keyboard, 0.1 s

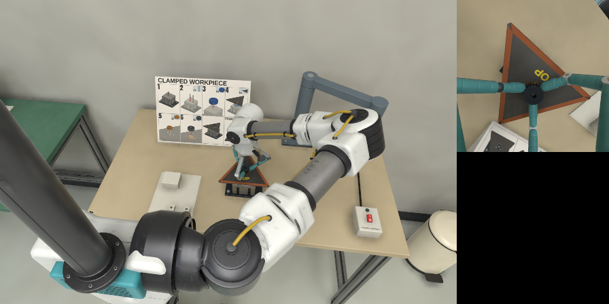R 56 926 699, -1 100 0, -100 -1 -7, 29, tips 0 -20 167, 19 10 167, -18 11 167. Base. Camera 1016, -1 75 66, 100 1 0

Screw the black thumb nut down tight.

> e12 x15
